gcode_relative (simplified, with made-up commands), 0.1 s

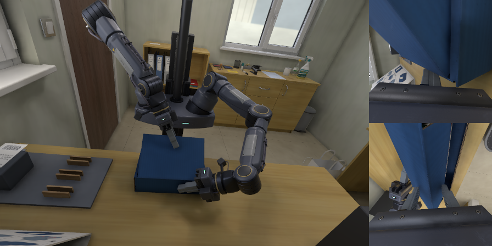R 478 0 148, 30 48 -83, -94 -2 -35, 50. L 607 37 48, -19 -83 -53, 11 52 -85, 0. Base. Camera 999 -25 560, -85 8 -53, 2 99 12

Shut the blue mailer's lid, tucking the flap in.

T1 G91 G1 X-4.9 Y-0.2 Z-8.8 A0.0 B-2.5 C0.0 S50.6
